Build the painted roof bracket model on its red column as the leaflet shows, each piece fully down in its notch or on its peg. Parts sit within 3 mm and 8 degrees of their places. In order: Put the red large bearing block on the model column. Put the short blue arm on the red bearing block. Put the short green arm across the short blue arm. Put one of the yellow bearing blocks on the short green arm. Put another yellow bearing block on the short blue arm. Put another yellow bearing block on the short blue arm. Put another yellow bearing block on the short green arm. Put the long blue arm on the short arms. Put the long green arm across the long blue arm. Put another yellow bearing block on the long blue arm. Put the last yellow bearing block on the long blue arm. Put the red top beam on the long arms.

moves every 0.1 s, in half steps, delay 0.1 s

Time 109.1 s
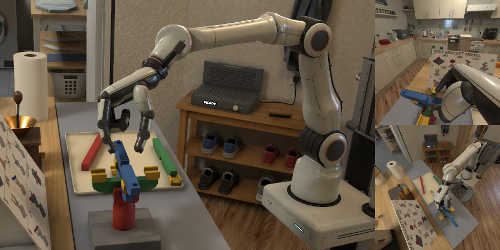C521 R475619534511583446403498477022t521537676i522597678m509563601r486557590l469557581e592572625

R515466585m500500503r500500503l500500502
R517488602499498498500m500500503r500500503l500500502
R519500605
R519510605499498498500l501499501
R519512602499498498500l501499501
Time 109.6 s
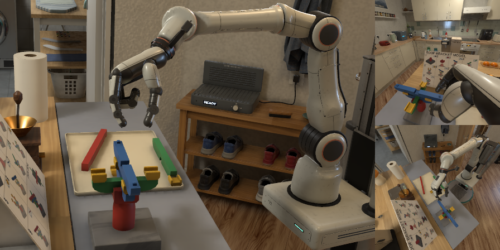C521 R478615556511583445403498476022t521536676i522597678m509562605r486557594l469556584e600570632

R521516604
R519518602500498497500
R519522602500498497500
R519524602500498497500
R520524599500498497500
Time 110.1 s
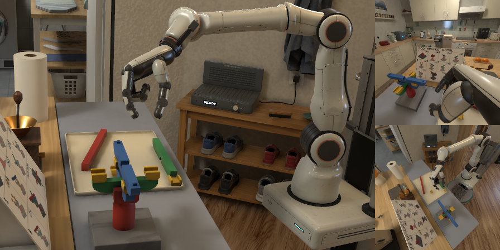C521 R483620583512582444403498476022t521536676i522597678m509562605r486557594l470555584e609568636

R518528598500498497500
R517532599500498497500
R518536598
R518540595499496498500
R517544593
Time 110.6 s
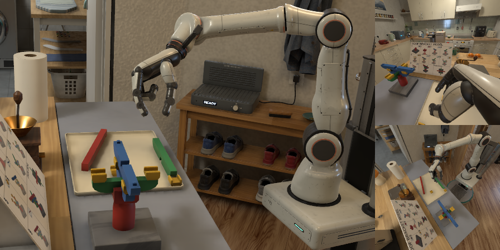C521 R488629612513581443403498475022t521536676i522597678m509562605r486557594l470555584e610568639

R516552592500498497500
R518558588
R517566581500498497500
R515574572
R510578552
